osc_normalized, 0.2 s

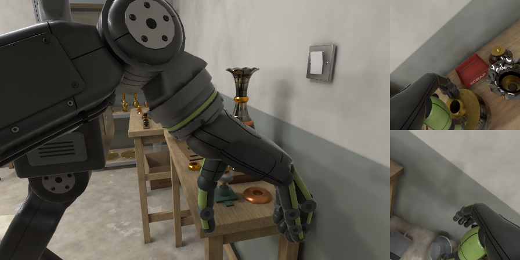R 287 -412 245, 0 0 -100, 99 -17 0, 69, tips 15 5 125, 21 89 126, 4 89 125, -12 90 122, -27 89 109. L 394 550 145, -1 0 -100, -100 0 1, 44, tips 15 -17 124, 24 -76 126, 6 -76 125, -10 -40 66, -21 -39 60. Base. Camera 178 -633 429, 22 93 -30, 97 -23 -2

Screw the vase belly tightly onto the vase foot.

[0.000, 0.000, 0.000, 0.000, 0.000, 0.000, -0.45, 0.000, 0.000, 0.000, 0.000, 0.000, 0.000, 0.000, 0.000, 0.000, 0.000, 0.000, 0.000, 0.000, 0.000, 0.000, -0.003, 0.004, -0.008, 0.000, 0.000, 0.000, 0.09, 0.000, 0.000, 0.000, 0.000, 0.000, 0.000, 0.000, 0.000, 0.000, 0.000, 0.000, 0.000, 0.000, 0.000, 0.000, 0.000, 0.000, 0.000]
